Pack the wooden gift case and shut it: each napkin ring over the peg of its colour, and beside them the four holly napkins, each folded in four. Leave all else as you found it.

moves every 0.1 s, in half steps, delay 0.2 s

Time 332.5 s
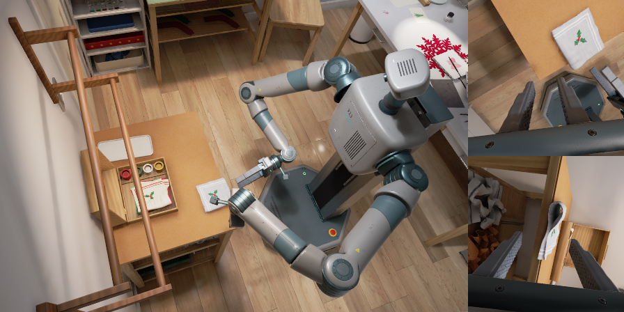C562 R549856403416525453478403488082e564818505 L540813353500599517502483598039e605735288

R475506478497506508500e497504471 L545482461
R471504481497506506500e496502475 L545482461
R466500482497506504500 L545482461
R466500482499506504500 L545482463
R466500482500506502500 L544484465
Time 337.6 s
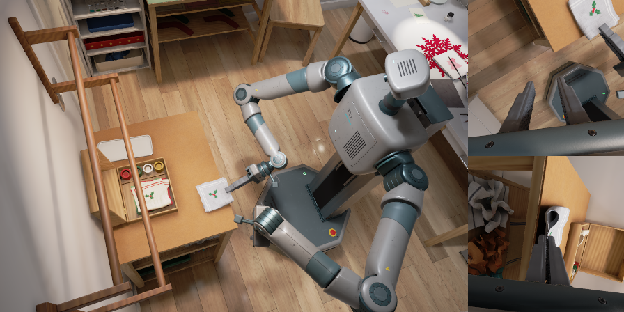C562 R536853395423551463452414482003e554809497 L557807337501598517502483598039e624732274

R490468496515500456500
R486468498515500456500
R483466495515500456500
R482466497515500456500
R483464495515500456500
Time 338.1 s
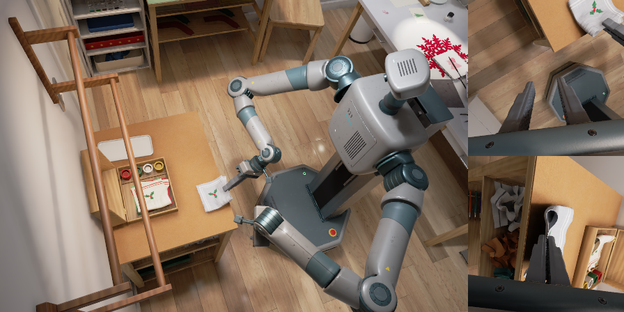C562 R533846394445579471426439473003e546798495 L557807337501598517502483598039e624732274

R483462495513500456500e465436480
R483460495513500456500
R481460495513500456500
R475458494513500458500
R469454493512500462500
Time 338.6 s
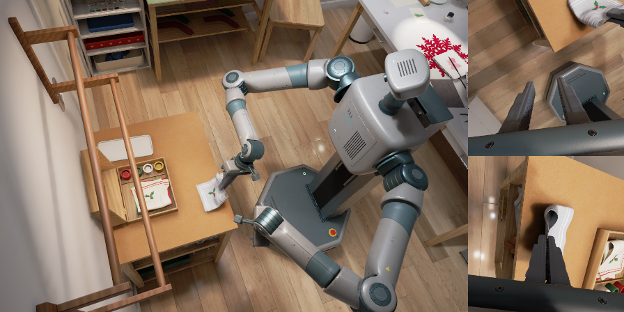C562 R529839393470593479412465468003e539785490 L557807337501598517502483598039e624732274

R463450492512500463500
R459448491511500467500
R454448494511500469500
R452450498509500473500
R448450510506500479500
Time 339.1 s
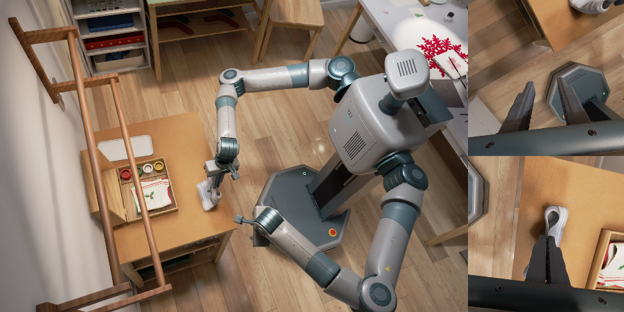C562 R520829391498599489406494466003e535775482 L557807337501598517502483598039e624732274

R446450519504500487500
R442450531
R441450537
R441452541
R443454539500500500500
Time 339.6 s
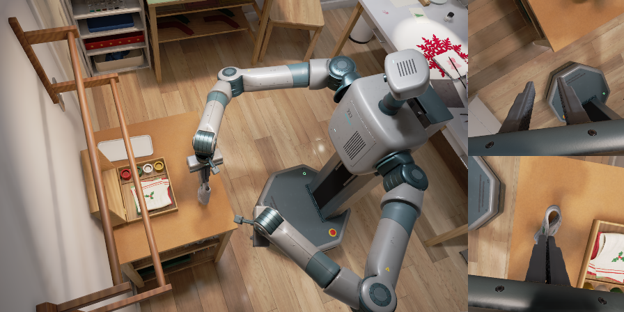C562 R507819395506599491406503466003e532767480 L557807337501598517502483598039e624732274

R454464533
R468474523
R484484513
hold
hold
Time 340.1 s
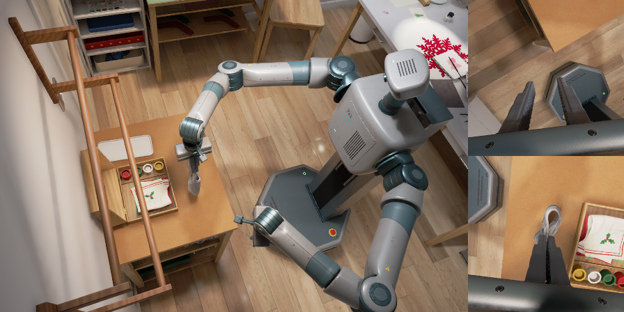C562 R500813400507599491406503466003e531762482 L557807337501598517502483598039e624732274

hold
hold
B501500500
R502498502500500498500 B507500500
B518500500
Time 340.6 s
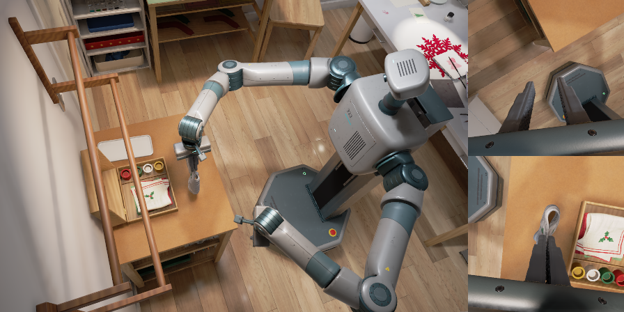C562 R499813400506599491406503466003e531762482 L557806337501598517502483598039e624732274

B529500500
B537500500
B542500500
B545500500
B545500501
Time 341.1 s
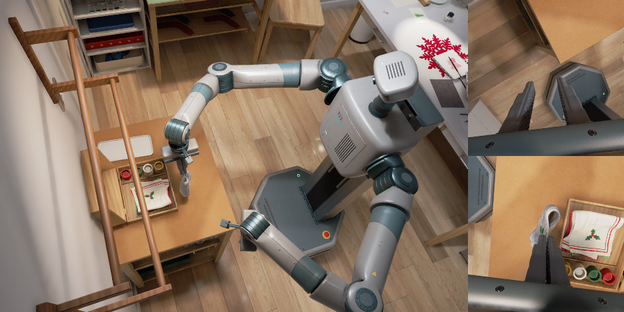C562 R481813394508599492406504466003e516762476 L539807331501598517502483598039e608732269

B542500501
B537500500
B529500500
B519500500
B508500500
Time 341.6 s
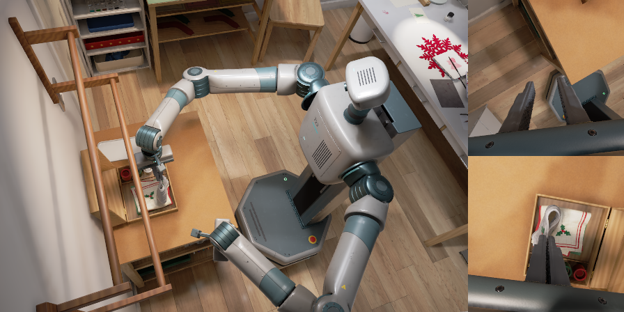C562 R464813388508599492406504466003e496762469 L521807325501598517502483598039e589732261

hold
hold
hold
hold
hold
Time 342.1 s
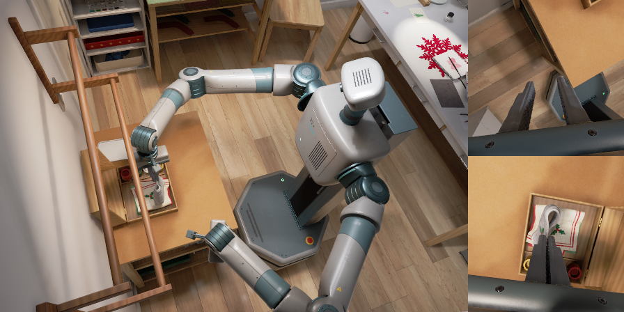C562 R463812387507599491406504466003e494762469 L521806324500599517502483598039e587732261

R500500500
hold
hold
hold
hold
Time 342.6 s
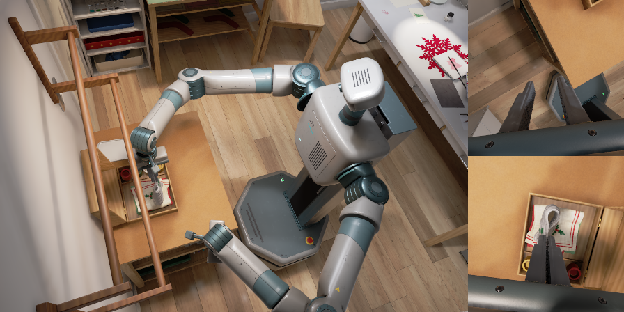C562 R462813387507599492406504466003e494762468 L520806324501598517502483598039e587732261

hold
hold
hold
hold
hold
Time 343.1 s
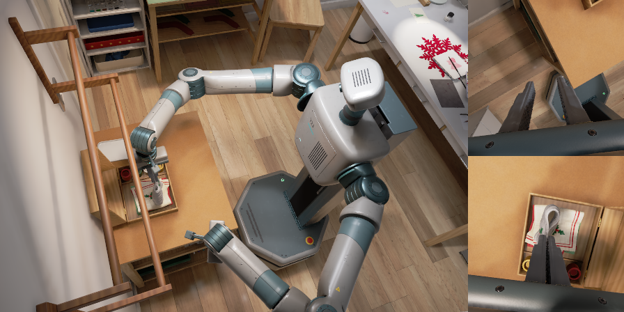C562 R462813387507599492406504466003e494762468 L520807324501598517502483598039e587732261

hold
hold
hold
R496498499
R486500498
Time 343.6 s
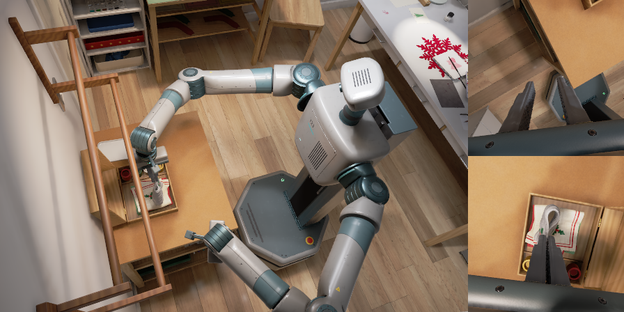C562 R462813387507599492406504466003e494762468 L520807324501598517502483598039e587732261

R469502491500500502500
R454504486499500504500
R439504480
R427504478499500506500
R423506477
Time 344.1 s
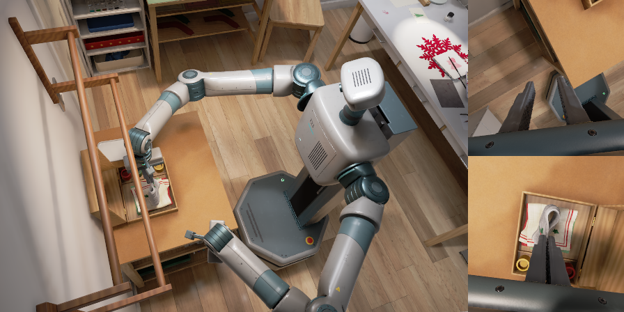C562 R453814384507599491406503466003e494761463 L520807324501598517502483598039e587732261

R427510478499500508500
R435514479
R442518482497500508500
R452522486497500508500
R459526489
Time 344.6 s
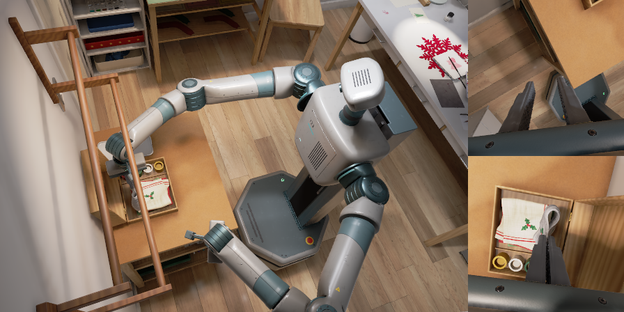C562 R440816380504599490406500465003e495757449 L520807324501598517502483598039e587732261

R471528491499500508500
R483526495
R498524502499500506500
R511520506497500506500
R523514510
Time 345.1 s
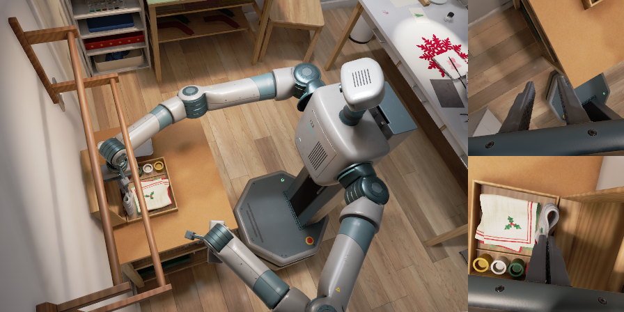C562 R434822378499599490406496465003e496759444 L520807324501598517502483598039e587732261

R532510513497500504500
R536506514e498514546
R538506514497500504500e497518544
R538508514e499516540
R538512514498500502500
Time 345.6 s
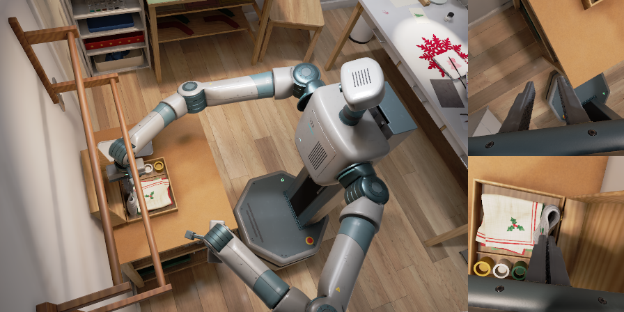C562 R439825380496599488406492466003e495763455 L520807324501598517502483598039e587732261

R537514512497500504500
R534518514
R533520511499500504500
R532522513
R531522511500500502500
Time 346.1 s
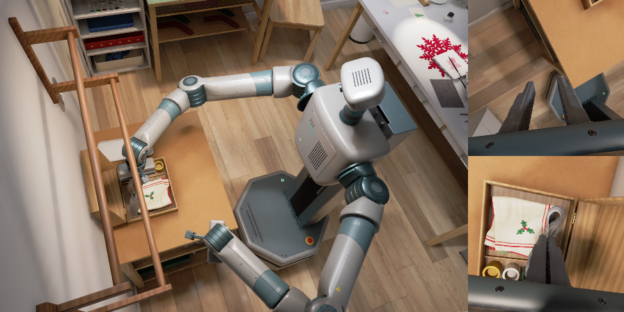C562 R447829382493599487407489466003e496768464 L520807324501598517502483598039e587732261

R530526513498500502500
R531528511
R531530511498500502500
R529530511500500502500
R529528511500500502500
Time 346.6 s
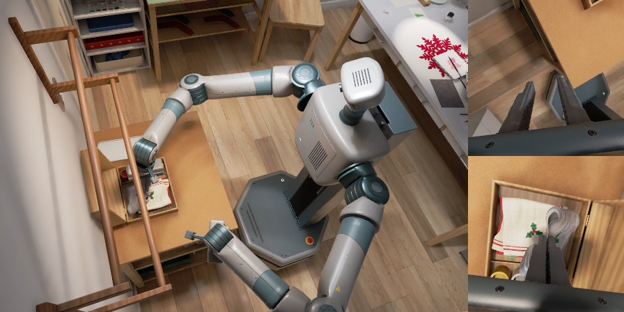C562 R452834384492599486407487466003e497773470 L520807324501598517502483598039e587732261

R527528511499500504500
R527528511
R525526510497500504500
R525522508497500504500
R527522509497500506500
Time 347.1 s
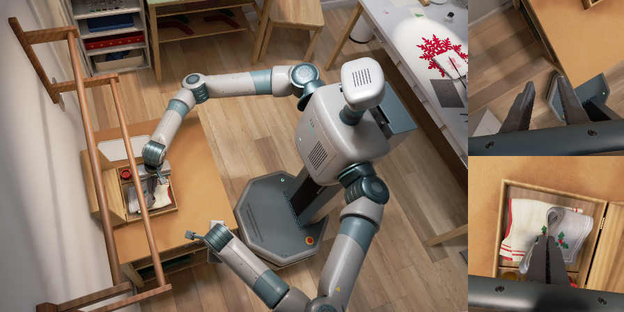C562 R458841386489598485407484466003e499777475 L520807324501598517502483598039e587732261

R525518508499500508500
R521514510499500508500
R519510507497500508500
R515506507
R510504504497500504500
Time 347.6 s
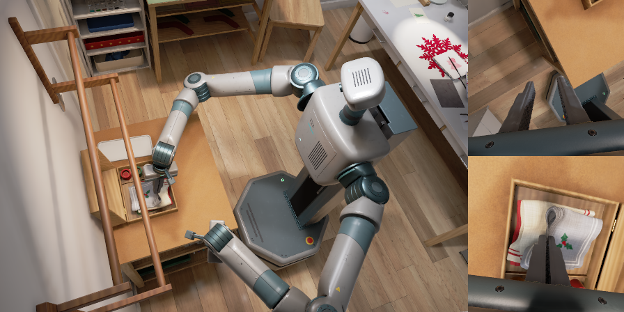C562 R463845388484597483408479467003e500781479 L520807324501598517502483598039e587732261

R506502503500500502500
hold
hold
hold
R502498500499500504500
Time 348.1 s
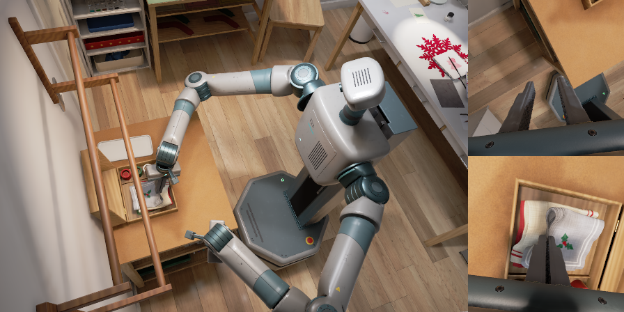C562 R463846388483597483408478467003e501782481 L520807324501598517502483598039e587732261

R502498502497500508500
R504500503496500513500
R504502503493500519500
R504502501492500523500
R504502503492500525500
R504502501490500525500e512516526
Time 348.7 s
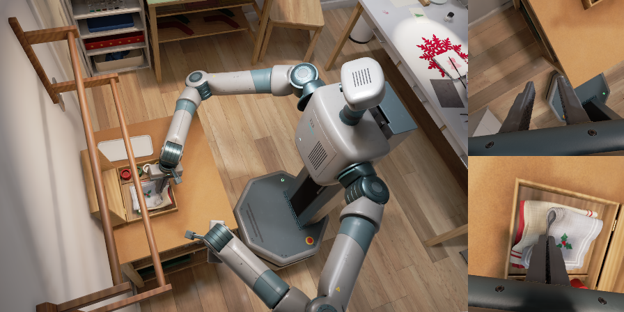C562 R464846388475595481411469467003e502784484 L520807324501598517502483598039e587732261

R506502501489500527500
R504502503489500527500
R504500503492500525500
R504500501493500519500
R504498501496500513518
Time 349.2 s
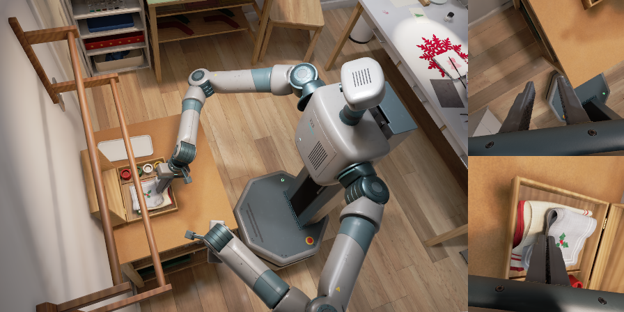C562 R464847388456586474419450470003e505788490 L520807324501598517502483598039e587732261

hold
R502500502499500504500
hold
hold
hold
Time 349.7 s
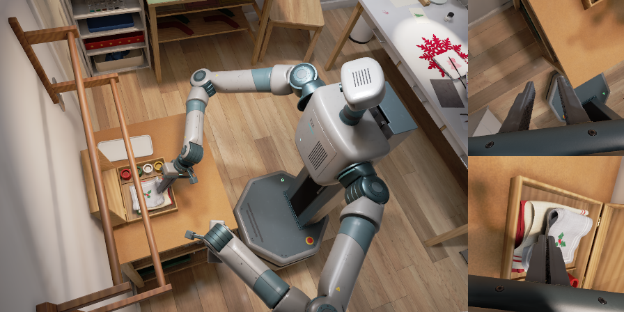C562 R464847388451583472422444471007e507789492 L520807324501598517502483598039e587732261

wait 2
R504496503500500502500
R506494503
R512490504499500504500
R515486507
R519480507497500504500
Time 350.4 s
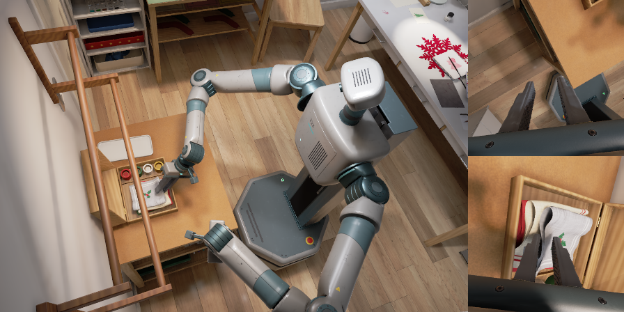C562 R465846389450582472423443472021e507789492 L520807324501598517502483598039e587732261

R521472508497500504503
R521466508
R521458510500500502500
R515448509502500502500
R509438508502502502504
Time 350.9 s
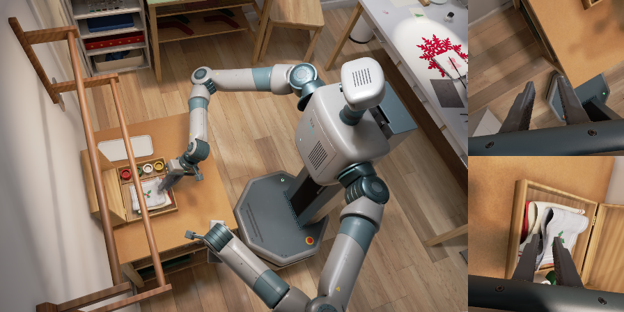C562 R469840390448581471424441472024e507788494 L520807324501598517502483598039e587732261

R499428506504504503500
R487420504503506505504
R473410502505506505500
R462406500505508507504e472444473
R446404497505508507500
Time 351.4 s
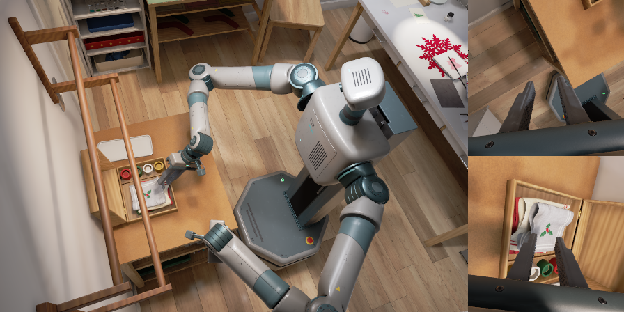C562 R467824391445580475425440473036e503781493 L520807324501598517502483598039e587732261

R436406493505506507500
R425412490503504505500
R417418486501504504505
R407424485499502504500
R406432482499502506500
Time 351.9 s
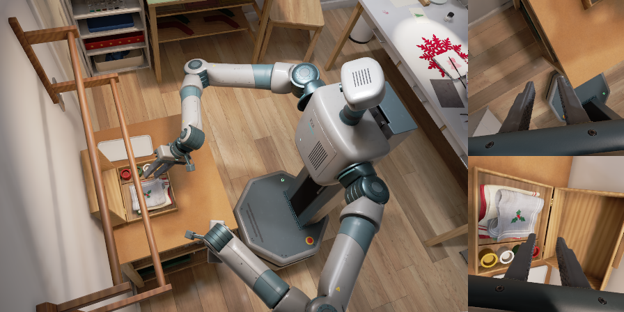C562 R454808389442578479426438474041e498769487 L520807324501598517502483598039e587732261

R406442482
R408452483
R410460483
R415470484
R419478485
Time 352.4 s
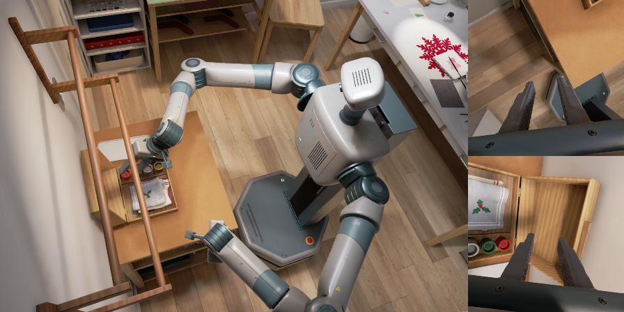C562 R432796385440577480427437475041e495762480 L520807324501598517502483598039e587732261

R426484484500502502500
R441486488
R459490491
R478494496
R492496499
